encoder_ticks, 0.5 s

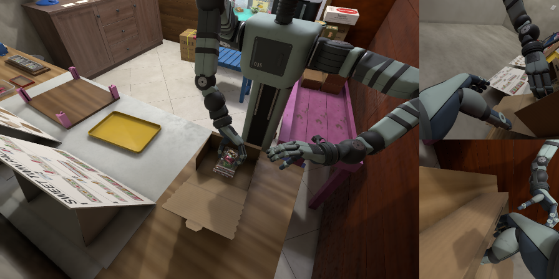R joints 129 -9 14 105 -29 11 -91, 505 42 839, 53 7 -84, -13 99 0, 57, tips 13 5 104, 17 76 105, 4 74 105, -10 69 103. L joints 100 75 53 113 -23 -17 -99, 513 185 939, 48 -63 -62, -38 49 -79, 80, tips 12 7 104, 18 -86 105, 3 -85 105, -10 -86 103. Torso joints 649. Base. Camera 911 186 1380, -60 -33 -73, -51 86 3
3515,1945,2205,3247,1718,2173,1010,57,13,5,104,17,76,105,4,74,105,-10,69,103,3182,2902,2651,3330,1787,1851,925,80,12,7,104,18,-86,105,3,-85,105,-10,-86,103,649,0,0,2048

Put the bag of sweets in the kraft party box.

3514,1945,2204,3247,1718,2173,1010,61,13,3,104,18,78,105,4,76,105,-10,73,103,3182,2901,2651,3330,1787,1851,925,79,12,7,104,18,-86,105,3,-85,105,-10,-85,103,649,0,0,2048
